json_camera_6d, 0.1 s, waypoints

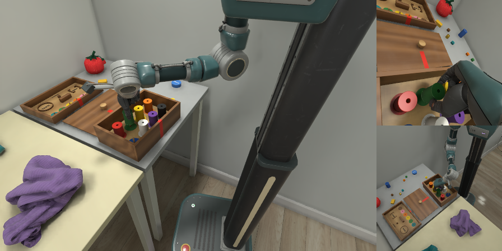R -223 -49 731, -3 74 67, -33 -64 69, 19, tips 15 23 124, 15 69 126, 6 45 64, -10 42 57, -22 42 52. Base. Camera 550, 3 -74 -67
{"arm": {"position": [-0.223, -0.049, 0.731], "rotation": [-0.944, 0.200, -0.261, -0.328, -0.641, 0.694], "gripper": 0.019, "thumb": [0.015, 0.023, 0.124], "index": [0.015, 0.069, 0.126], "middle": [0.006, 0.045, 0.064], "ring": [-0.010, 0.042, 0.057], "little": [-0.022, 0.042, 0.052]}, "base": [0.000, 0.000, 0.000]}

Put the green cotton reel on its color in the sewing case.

{"arm": {"position": [-0.222, -0.047, 0.734], "rotation": [-0.945, 0.206, -0.255, -0.327, -0.642, 0.693], "gripper": 0.004, "thumb": [0.015, 0.029, 0.123], "index": [0.016, 0.063, 0.125], "middle": [0.006, 0.044, 0.064], "ring": [-0.010, 0.043, 0.057], "little": [-0.021, 0.040, 0.052]}, "base": [0.000, 0.000, 0.000]}
